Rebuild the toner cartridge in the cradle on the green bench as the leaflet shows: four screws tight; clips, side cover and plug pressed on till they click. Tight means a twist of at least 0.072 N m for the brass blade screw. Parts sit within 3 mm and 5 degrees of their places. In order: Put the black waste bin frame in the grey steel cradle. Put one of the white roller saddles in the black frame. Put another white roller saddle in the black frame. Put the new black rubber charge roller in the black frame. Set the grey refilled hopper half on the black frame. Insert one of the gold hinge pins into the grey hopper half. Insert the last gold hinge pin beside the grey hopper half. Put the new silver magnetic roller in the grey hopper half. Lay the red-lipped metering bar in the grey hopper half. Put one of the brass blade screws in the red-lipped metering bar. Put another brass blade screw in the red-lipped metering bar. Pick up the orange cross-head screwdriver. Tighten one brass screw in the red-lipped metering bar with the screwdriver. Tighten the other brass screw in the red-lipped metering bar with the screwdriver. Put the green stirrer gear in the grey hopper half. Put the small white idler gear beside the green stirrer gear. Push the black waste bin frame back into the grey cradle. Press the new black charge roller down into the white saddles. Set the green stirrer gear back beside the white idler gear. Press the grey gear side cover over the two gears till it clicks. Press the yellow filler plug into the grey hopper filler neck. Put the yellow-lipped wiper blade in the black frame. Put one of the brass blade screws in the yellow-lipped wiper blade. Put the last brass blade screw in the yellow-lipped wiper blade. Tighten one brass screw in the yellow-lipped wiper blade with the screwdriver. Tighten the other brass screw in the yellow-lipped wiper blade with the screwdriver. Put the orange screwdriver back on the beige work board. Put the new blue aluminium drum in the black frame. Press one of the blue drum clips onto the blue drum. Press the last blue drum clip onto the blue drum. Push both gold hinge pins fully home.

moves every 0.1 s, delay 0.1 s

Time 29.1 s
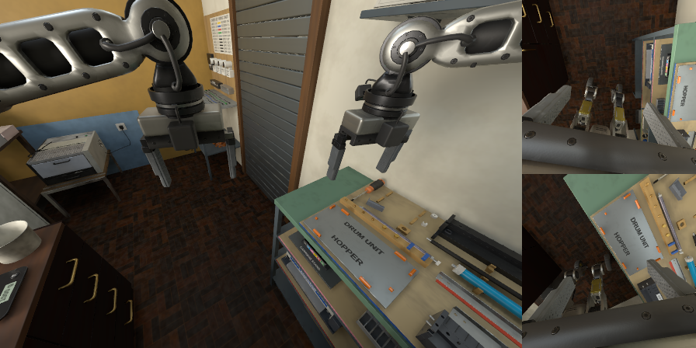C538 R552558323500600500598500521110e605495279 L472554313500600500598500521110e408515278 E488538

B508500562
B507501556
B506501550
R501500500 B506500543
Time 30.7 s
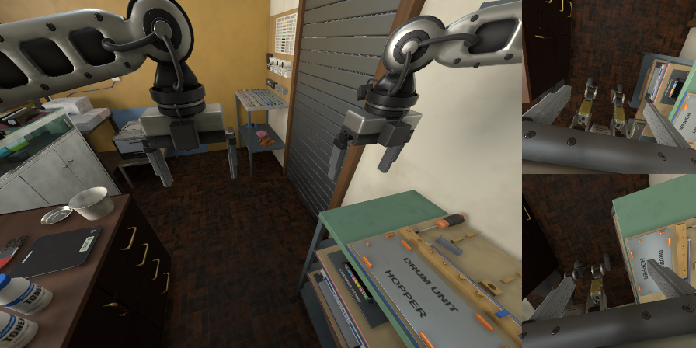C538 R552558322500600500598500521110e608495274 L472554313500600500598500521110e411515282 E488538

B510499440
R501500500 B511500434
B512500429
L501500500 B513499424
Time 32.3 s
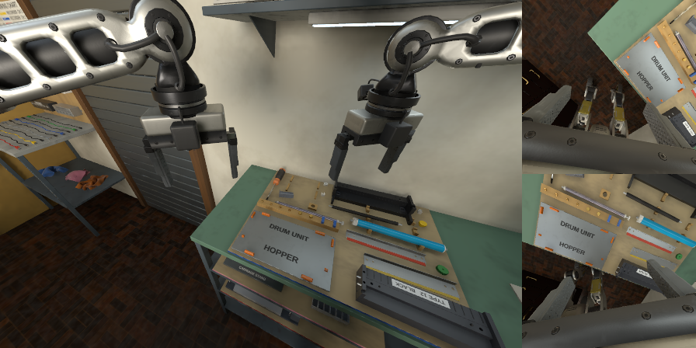C538 R552558322500600500598500521110e609495274 L473554313500600500598500521110e412515283 E488538

B509500448
R499500500 L499500500 B508500455
B506500462
B505500470
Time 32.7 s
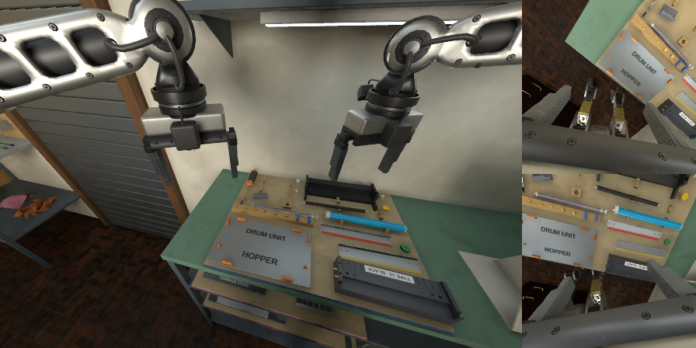C538 R552558322500600500598500521110e608495275 L472554313500600500598500521110e411515282 E488538

R500500500 B504500478
B502500487
R499500501 L499500500
hold
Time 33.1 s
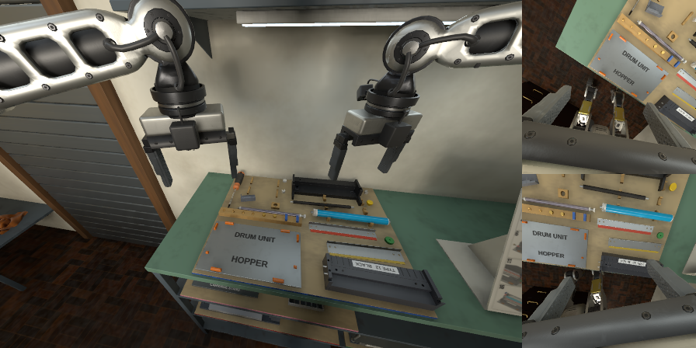C538 R552558322500600500598500521110e607495276 L472554313500600500598500521110e410515280 E488538

hold
hold
hold
hold
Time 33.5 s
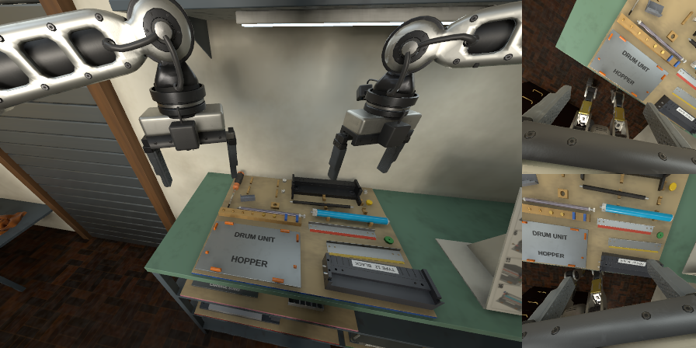C538 R552558322500600500598500521110e607495276 L472554313500600500598500521110e410515280 E488538

E497502
E479511
E450527
E423542
E411548
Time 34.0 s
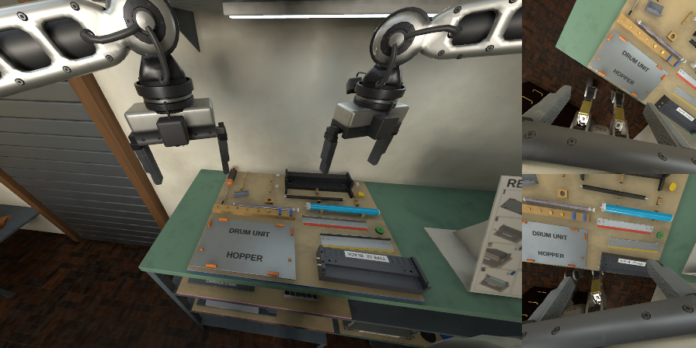C542 R541557328500600500595500532110e600493288 L463553310500600500595500532110e404513270 E481541

E421543
E448527
hold
hold
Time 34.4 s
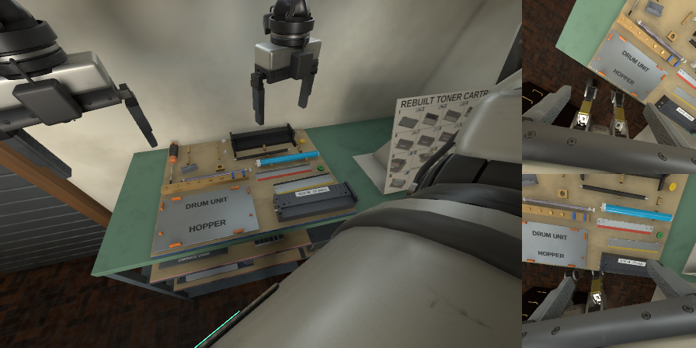C552 R508553338500600500580500559110e577490318 L439549296500600500580500559110e396510240 E463551

hold
hold
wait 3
R501500501500501500500
R503499505500504501500
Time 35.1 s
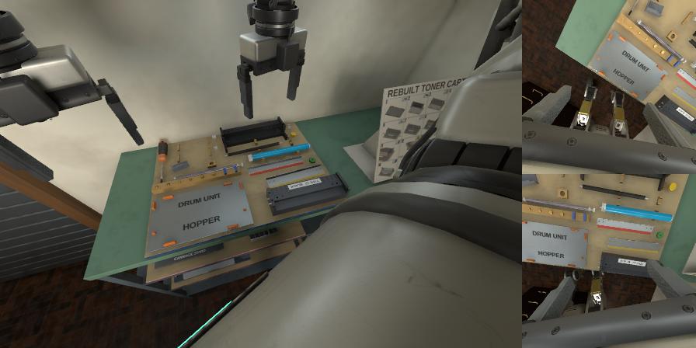C552 R506553338500600500580500561110e575490319 L438549295500600500579500561110e396510239 E462551

R506498510501507502500
R509497514501510503500
R513497518501514504500e515506494
R517497522502518505500e518507492
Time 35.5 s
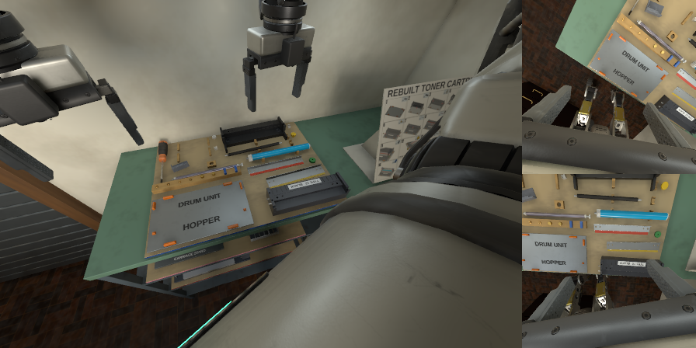C552 R510552344496600502588503548110e580492318 L438549295500600500579500561110e396510238 E462551

R520497525501521507500e520511492
R523499526500523508500e522515492
R526503528500525508500e522519493
R528506528499526508500e522522493
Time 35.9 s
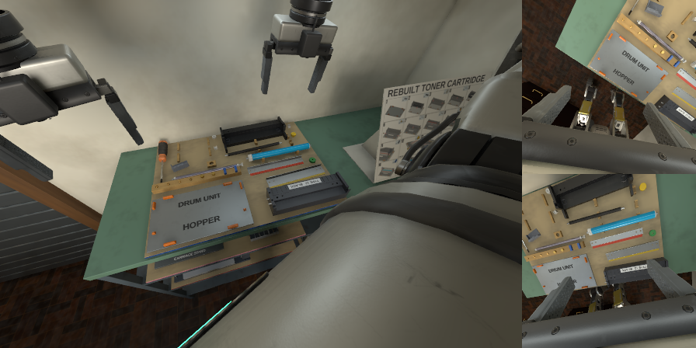C552 R520551355485599505598514516110e589498315 L438549295500600500579500561110e396510238 E462551

R528510527497528509500e521526494
R527515526495529510500e519530495
R525521525494529510500e516534497
R521527523492528510500e513536498
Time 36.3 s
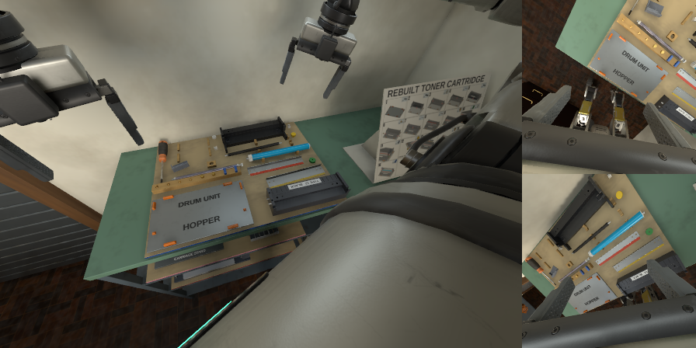C552 R531558366474596507593527474110e598511313 L438549295500600500579500561110e396510238 E462551

R514533520491527510500e508538501
R506537518489526509500e502541505
R497540515488524508500e496542509 Le501500500
R488543512487522507500e490541511
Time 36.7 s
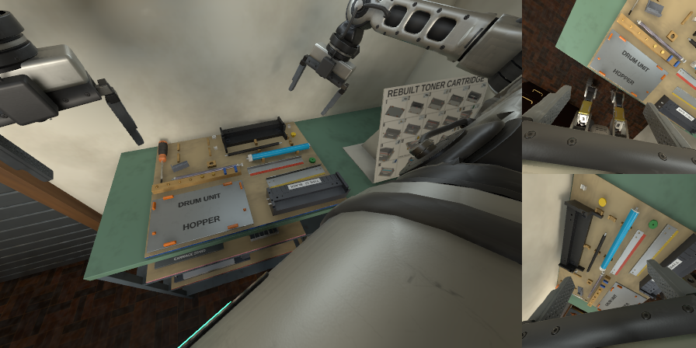C552 R535573374463593504571531437110e599529314 L438549295500600500579500561110e396510238 E462551

R476542511487520506500e483537515
R468542507487517504500e477535517
R461535506489514502500e472529519
R455532504490512500500e467522521
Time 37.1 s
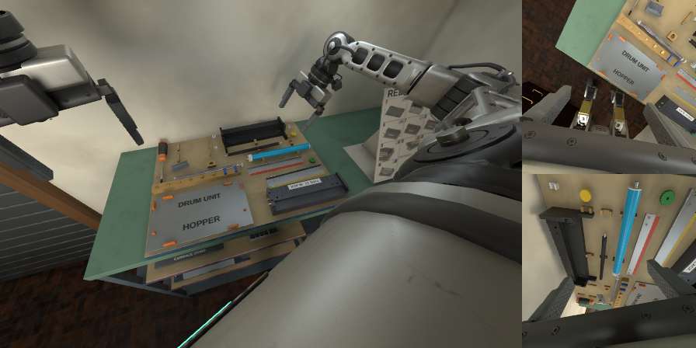C552 R521590377457590497550521416110e589544322 L438549295500600500579500561110e396510238 E462551

R451525503492510498500e464516521
R450520502494509496500e461511521
R450514502496507494500e459504520
R453508504499506493500e459498518
